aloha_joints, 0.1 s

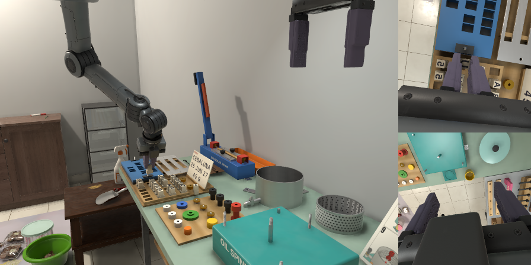R joints -27 118 4 127 -55 5 137, 339 -413 460, 0 0 -100, 0 -100 0, 94. L joints -2 33 -56 89 -5 -86 -28, 236 274 94, 0 49 -87, 100 -1 0, 16. Torso joints 733. Base. Camera -26 -740 455, 41 88 -23, 90 -43 -2
[-0.033, 0.573, -0.983, 1.559, -0.080, -1.493, -0.495, 0.17, -0.472, 2.062, 0.067, 2.218, -0.957, 0.094, 2.383, 1.00, 0.733, 0.000, 0.000, 0.000]

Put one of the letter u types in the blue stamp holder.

[-0.082, 0.625, -0.877, 1.597, -0.116, -1.468, -0.538, 0.11, -0.473, 2.062, 0.069, 2.218, -0.957, 0.094, 2.384, 1.00, 0.733, 0.000, 0.000, 0.000]
